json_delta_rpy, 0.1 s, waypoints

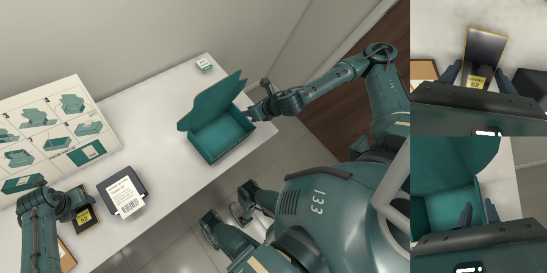R 412 -164 110, 48 2 -88, 4 -100 0, 30. L 469 513 12, 1 0 -100, -7 -100 0, 76. Base. Camera 239 273 750, 25 -33 -91, -59 -80 13

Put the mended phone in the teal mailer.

{"right": {"position": {"x": 0.2, "y": 0.1, "z": -0.6}}, "left": {"position": {"x": 0.1, "y": 0.2, "z": 0.0}, "rotation": {"roll": 0.2, "pitch": -0.5, "yaw": 0.3}, "grip": 0.64}, "base": {"forward": -0.1, "left": -0.3, "turn_left": 0.0}}
